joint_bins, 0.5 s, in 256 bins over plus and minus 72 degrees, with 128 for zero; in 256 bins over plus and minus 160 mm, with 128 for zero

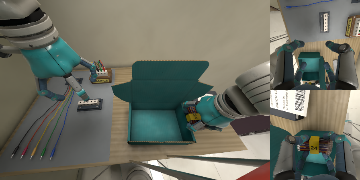R joints 15 57 -72 137 21 -86 -37, 192 -260 123, 14 -5 -99, -47 88 -11, 53, tips 0 -30 123, 36 0 122, 0 36 123, -32 0 123. L joints 66 32 -77 114 67 -89 -59, 340 82 246, 4 3 -100, 89 46 5, 73, tips 0 43 123, 43 0 124, 0 -43 124, -44 0 123. Torso joints 653. Base. Head -17 53. Camera 147 -22 438, 57 -18 -80, -30 -95 0

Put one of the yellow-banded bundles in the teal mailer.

128 105 121 95 120 138 127 78 128 128 128 128 127 128 128 128 128 128 128 128 127 129 129 127 131 129 126 149 128 128 128 128 128 128 128 128 128 128 128 128 128 128 128 128 128 128
